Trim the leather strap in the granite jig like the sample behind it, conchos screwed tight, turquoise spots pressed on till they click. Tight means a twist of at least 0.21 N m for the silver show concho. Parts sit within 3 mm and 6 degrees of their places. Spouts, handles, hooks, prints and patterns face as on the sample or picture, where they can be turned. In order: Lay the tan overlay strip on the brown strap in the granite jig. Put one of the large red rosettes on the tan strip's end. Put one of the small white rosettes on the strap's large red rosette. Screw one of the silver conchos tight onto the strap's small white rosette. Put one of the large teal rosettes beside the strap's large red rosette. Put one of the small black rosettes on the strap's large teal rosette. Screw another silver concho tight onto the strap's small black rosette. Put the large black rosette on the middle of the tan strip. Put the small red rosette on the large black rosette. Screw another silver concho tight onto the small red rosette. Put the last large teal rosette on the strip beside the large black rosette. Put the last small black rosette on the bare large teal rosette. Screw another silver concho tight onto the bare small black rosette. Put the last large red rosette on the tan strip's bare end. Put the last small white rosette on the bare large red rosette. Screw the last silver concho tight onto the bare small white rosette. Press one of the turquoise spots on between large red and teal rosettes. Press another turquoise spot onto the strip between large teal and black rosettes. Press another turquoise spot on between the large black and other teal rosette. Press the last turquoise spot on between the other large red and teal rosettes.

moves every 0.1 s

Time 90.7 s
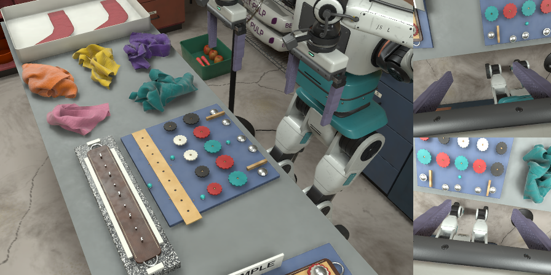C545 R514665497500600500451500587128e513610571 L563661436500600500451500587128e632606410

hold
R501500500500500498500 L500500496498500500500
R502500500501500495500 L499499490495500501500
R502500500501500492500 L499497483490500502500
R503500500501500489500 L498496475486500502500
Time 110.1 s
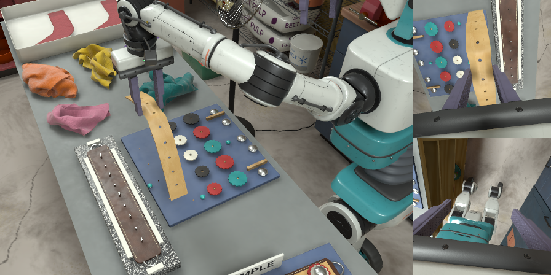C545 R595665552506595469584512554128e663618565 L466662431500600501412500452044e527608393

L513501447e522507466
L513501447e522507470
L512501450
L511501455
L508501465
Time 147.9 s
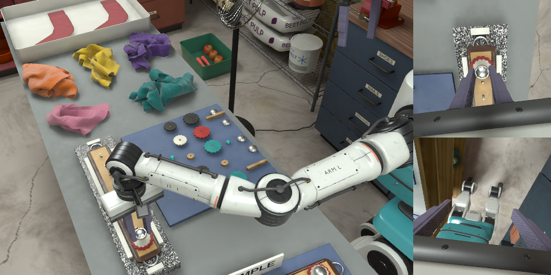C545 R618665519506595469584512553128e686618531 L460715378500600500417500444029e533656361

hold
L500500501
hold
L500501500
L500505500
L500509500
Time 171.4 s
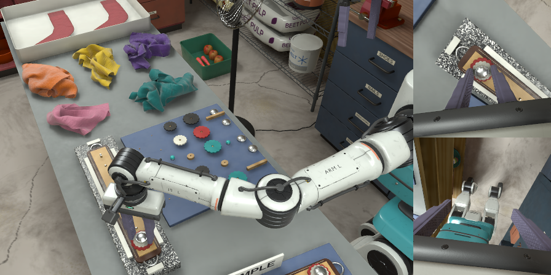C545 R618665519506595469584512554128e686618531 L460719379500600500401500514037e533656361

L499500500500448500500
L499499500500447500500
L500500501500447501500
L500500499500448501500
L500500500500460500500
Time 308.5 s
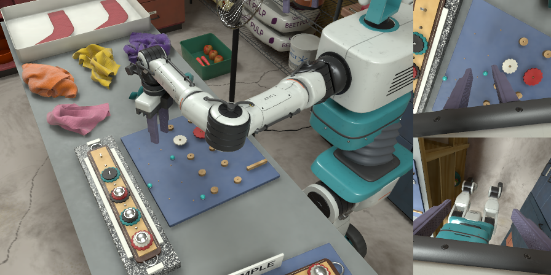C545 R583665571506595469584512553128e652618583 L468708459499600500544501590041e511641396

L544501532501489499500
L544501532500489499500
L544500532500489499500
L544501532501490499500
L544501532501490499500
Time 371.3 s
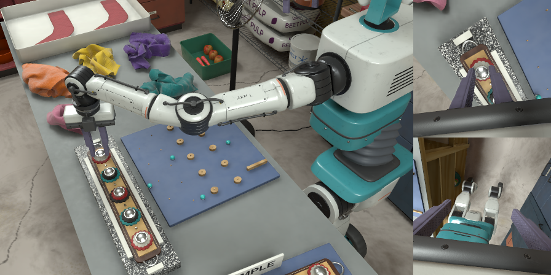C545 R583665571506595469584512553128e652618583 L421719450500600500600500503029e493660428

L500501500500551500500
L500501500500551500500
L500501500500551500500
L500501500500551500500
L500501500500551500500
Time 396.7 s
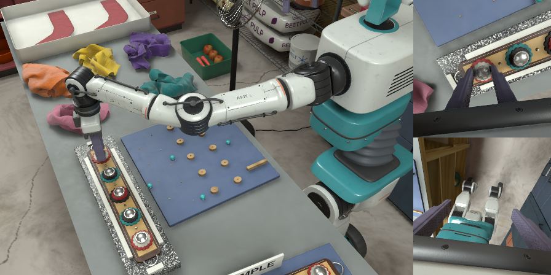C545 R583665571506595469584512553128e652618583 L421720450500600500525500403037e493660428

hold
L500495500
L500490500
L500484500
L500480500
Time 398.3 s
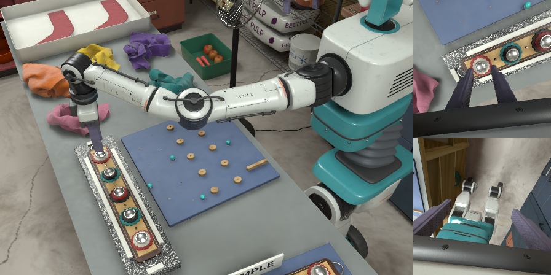C545 R584665569506595469584512553128e653618581 L423709448501600500525500403037e493657427

B462500500
B465500500
B478500500
hold
hold
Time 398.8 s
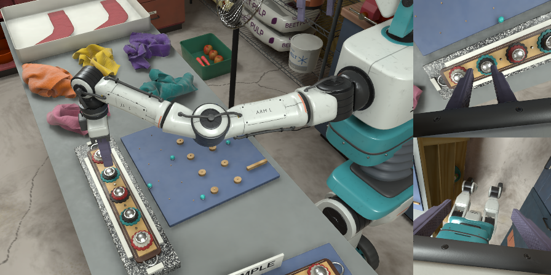C545 R593665556506595469584512553128e661618569 L431708435500600501526500403037e502657415

hold
hold
hold
hold
hold
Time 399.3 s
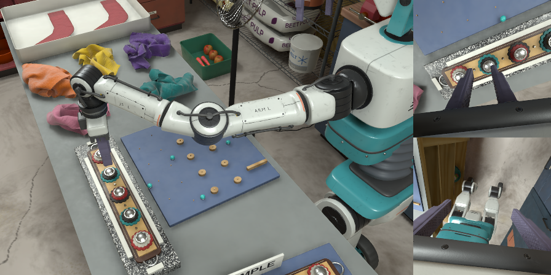C545 R592665557506595469584512553128e661618569 L431709436500600500525500403037e501657416

L506500502500498500500
L514499505500496501489
L525499510500493501500
L535499514500490500500
L544499518500487499500
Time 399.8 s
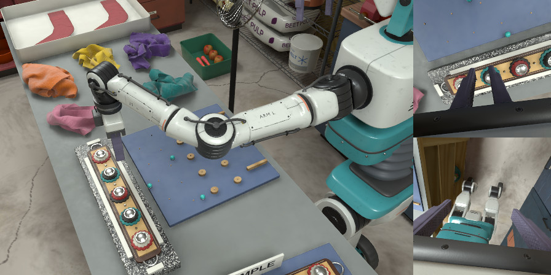C545 R592665557506595469584512553128e661618569 L441708440499600499535500406026e505656403

L550499520501485499500
L552500521501485499500
L553501521501485499500
L552501521501484499500
L552500520501484498500
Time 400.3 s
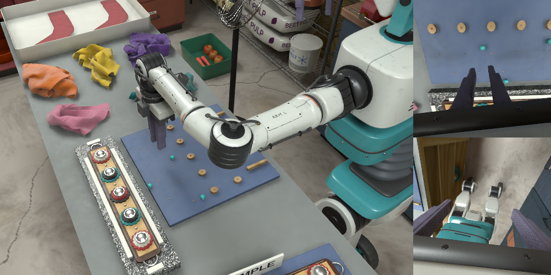C545 R592665557506595469584512553128e661618569 L468708451499600499560500420026e513647390

L552500521501485498500
L551500521501485499500
L551500521501484499500
L551501521501484499500
L551505521501484499500
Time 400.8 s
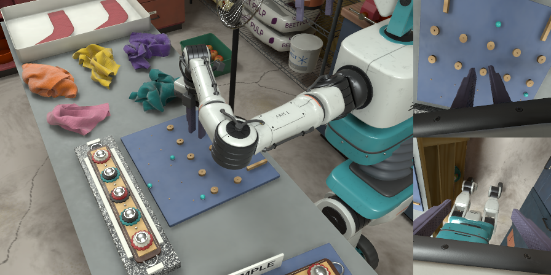C545 R592665557506595469584512553128e661618569 L497709462499600500581500441026e514646389

L549509521500485499500
L543517519500486499500
L535523515501487499500
L523524510501490499500
L512521505500494500500
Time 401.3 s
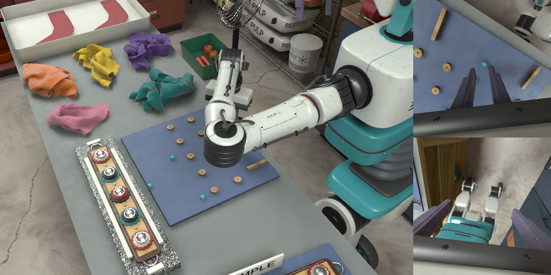C545 R592665557506595469584512553128e661618569 L517718470500600500593500462026e509652395

L505515502
L502509501
L500504500
hold
hold
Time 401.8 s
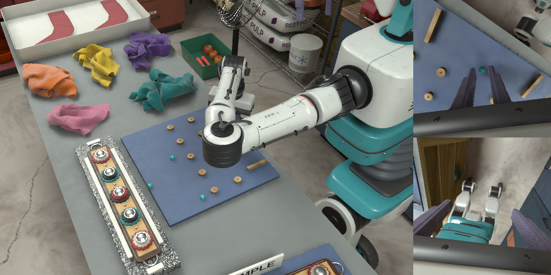C545 R592665557506595469584512553128e661618569 L519723471500600500593500464026e509653396

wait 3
L499499500
hold
L499500500
hold
hold
L501504499
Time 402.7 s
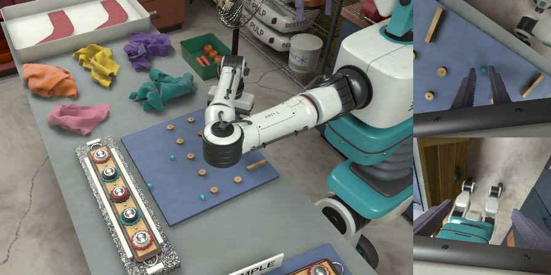C545 R592665557506595469584512553128e661618569 L518723471500600500593500464026e509653396

L501508499501500499500
L501510499
L500510499500500500500
L500508499
L500506500
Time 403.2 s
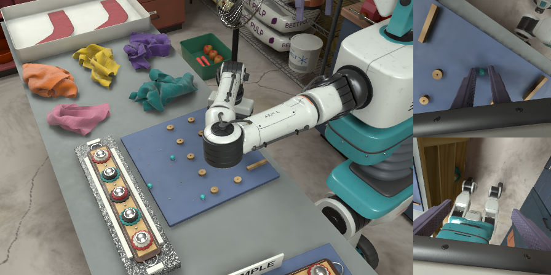C545 R592665557506595469584512553128e661618569 L519727470500600500593500464026e509653396

hold
hold
L500500500500500500474
hold
hold
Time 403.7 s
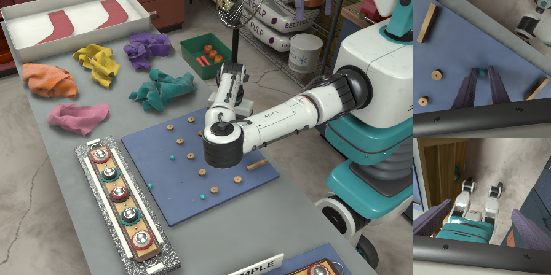C545 R592665557506595469584512553128e661618569 L518728470500600500593500464015e509653396

hold
hold
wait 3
L500493500
L499485500500499500500
L496474499500495500500
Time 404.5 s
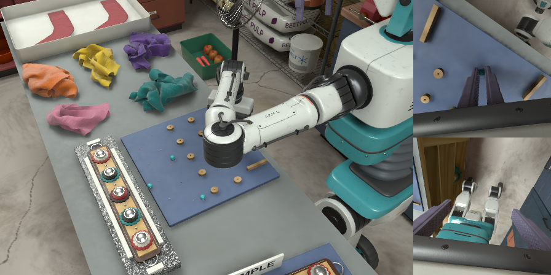C545 R592665557506595469584512553128e661618569 L518725470500600500594500465013e509652395

L491466497500491500500
L477464493500489500500
L464470489500488500500
L455481486500487500500e506494491
L450491485499487500500
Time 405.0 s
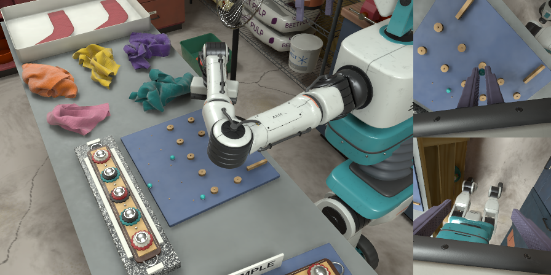C545 R592665557506595469584512553128e661618569 L504709466501600501599500485013e513648391

L448497484499487500500
L448501483499487501500
L448502484500488501500
L448501484500488501500
L447501484499487501500
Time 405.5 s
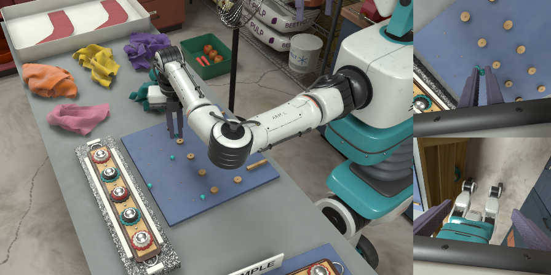C545 R592665557506595469584512553128e661618569 L476708457502600501600498509013e512649392

L447501485499487502500
L447501485499487502500
L447501484499487502500
L447501485500487501500
L448503485500488501500
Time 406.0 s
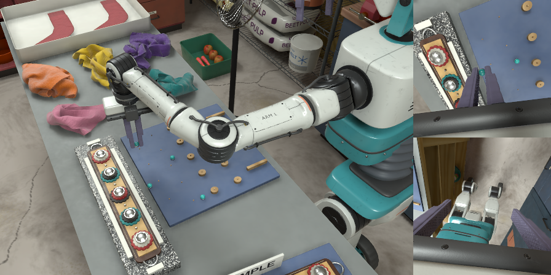C545 R592665557506595469584512553128e661618569 L447708448502600501594498533013e505657404

L453505486499489502500
L459506489498490502500
L467507491498492502500
L476508494499495502500
L485508496
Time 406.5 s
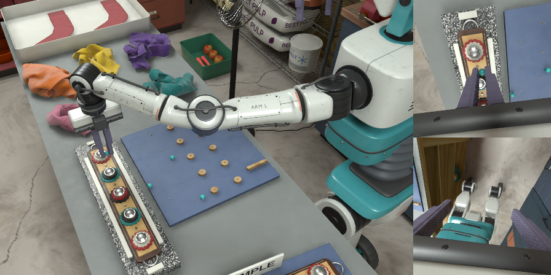C545 R592665557506595469584512553128e661618569 L428712442501600501588498548013e499657425

L492507498499500501500
L496504499
hold
hold
L501504500
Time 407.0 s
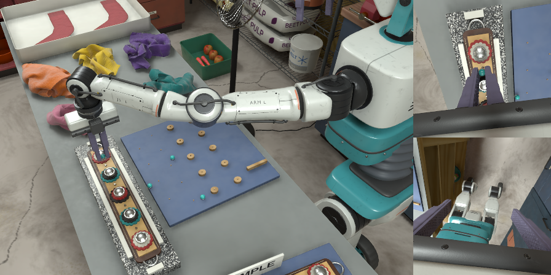C545 R592665557506595469584512553128e661618569 L426714441500600501588499548013e499656429

L502509498499500500500
L501512498
L500512498
L500511500
L500510500
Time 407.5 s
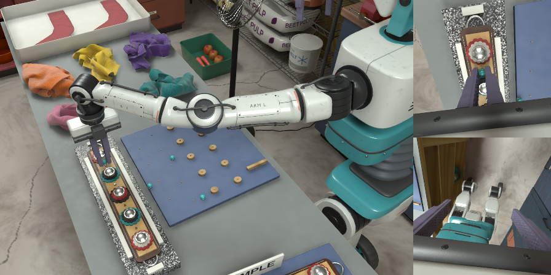C545 R592665557506595469584512553128e661618569 L426719441500600500588500548013e499659427

L500508500
L500505500
hold
hold
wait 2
L500504500
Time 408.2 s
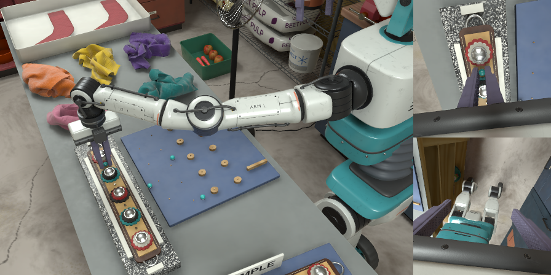C545 R592665557506595469584512553128e661618569 L426721441500600500588500548013e499660426

L500506500
L500508500
L500511500
L500512501
L500514501
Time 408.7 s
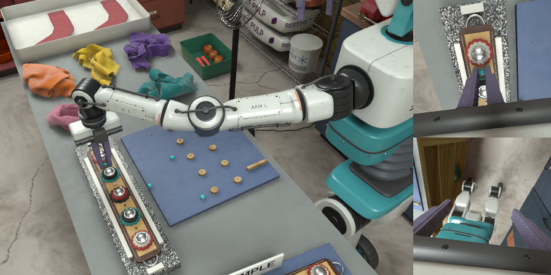C545 R593665557506595469584512553128e661618569 L426722441499600500588501548013e500661426

L500515501500500499500
hold
hold
L500510501
L500506501
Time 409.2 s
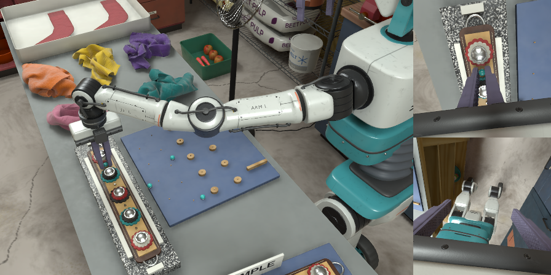C545 R593665557506595469584512553128e661618569 L426722441499600500587501548013e500661426

L500503501
L500501501500500499510
L500500501
hold
hold
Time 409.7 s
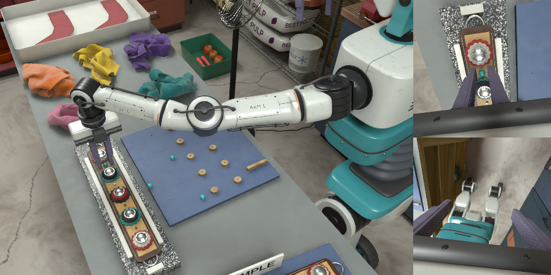C545 R592665557506595469584512553128e661618569 L426722441500600500587500548023e499661426

hold
hold
L500493500
L501485499500500500503
L509476497e504494477
L519472494
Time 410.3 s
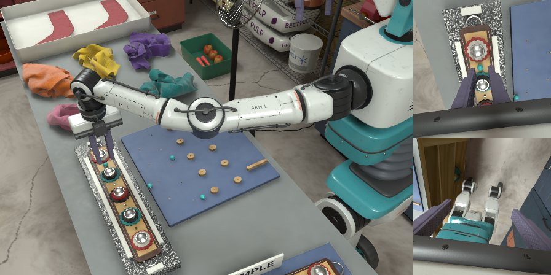C545 R592665557506595469584512553128e661618569 L429714440500600499588500548026e500659423

L531479488
L538487486501500500500
L544492484
L550495484
L554498483
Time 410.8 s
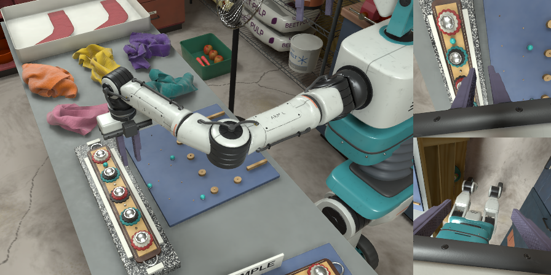C545 R592665557506595469584512553128e661618569 L451708432499600499588502548026e512649392

L556500482
L556501482
L555501482
L554503482
L553506482e542484477
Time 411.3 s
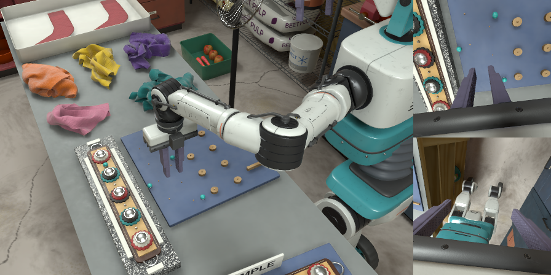C545 R592665557506595469584512553128e661618569 L481709422499600500587501548026e534630374

L550513483e538491481
L544521486e532493486
L532524490
L518523494
L508519497
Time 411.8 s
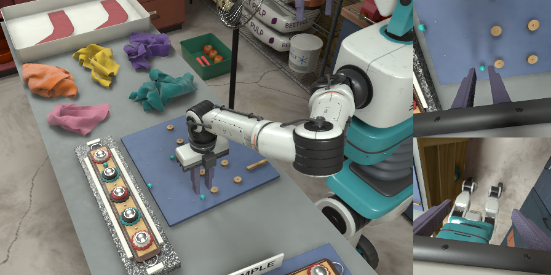C545 R592665557506595469584512553128e661618569 L498720416499600500587501549026e549626367

L503513499
L501507500
hold
hold
hold
L499504499
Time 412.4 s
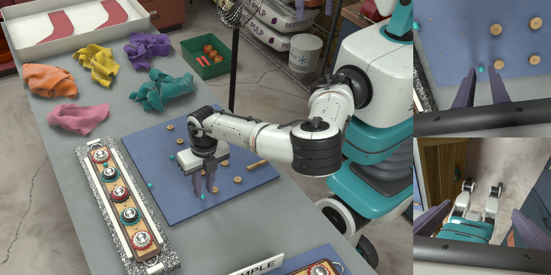C545 R592665557506595469584512553128e661618569 L499723416500600500587500549026e548626367

L498508499
L498509499
L499509500
L500507500
L500505500
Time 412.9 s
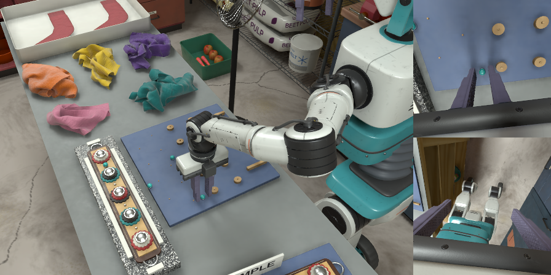C545 R592665557506595469584512553128e661618569 L498727416500600500587500548026e546627368

L500503500
hold
hold
L500500500500500499474
hold
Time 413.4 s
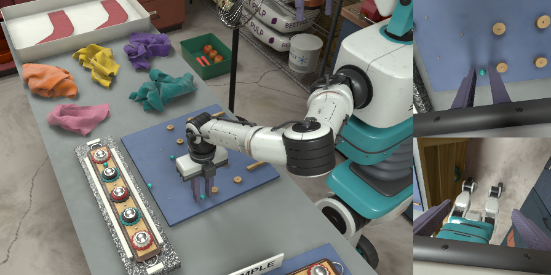C545 R592665557506595469584512553128e661618569 L498728416501600500587500549026e545627368

L500500500500500500500
hold
hold
hold
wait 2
L500493500
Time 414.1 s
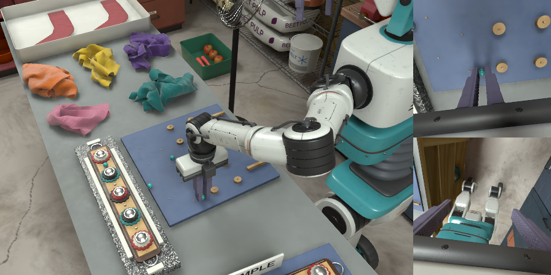C545 R592665557506595469584512553128e661618569 L498728416500600500587500549013e545627368

L499484500
L496473500
L489465501
L475465503
L461471505
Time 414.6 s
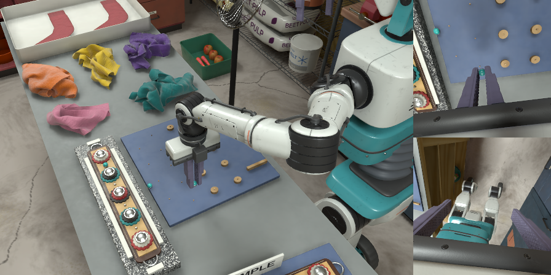C545 R592665557506595469584512553128e661618569 L490712417500600500587500549013e546626368

L451483507
L447493507
L445498507
L444500507
L444501507
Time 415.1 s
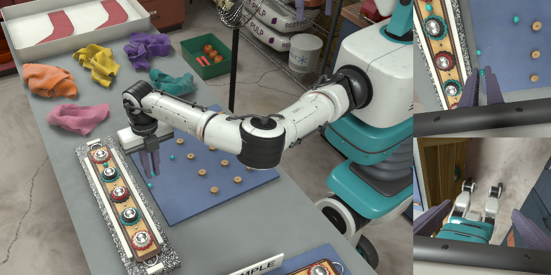C545 R592665557506595469584512553128e661618569 L461708421502600501587498548013e526634379

L445503507499500502500
L448505506
L453506505
L464508504
L476510502
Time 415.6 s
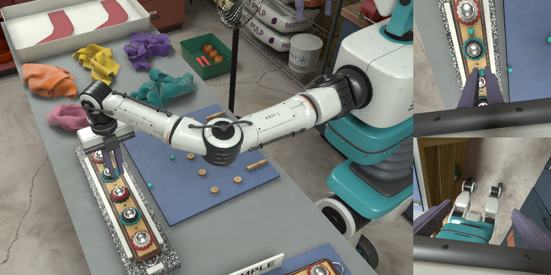C545 R592665557506595469584512553128e661618569 L438711424501600501587498548013e508653397

L487508501
L494506500
L497503500
hold
hold
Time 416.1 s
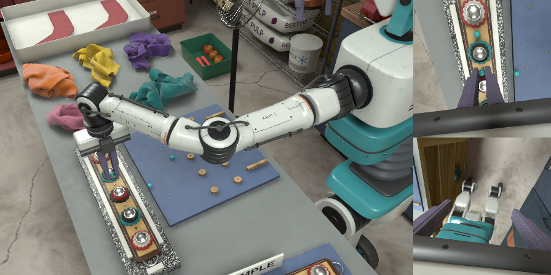C545 R592665557506595469584512553128e661618569 L435713424500600500588500548013e506656401

hold
L501504498
L502509497
L502511497
L501512498
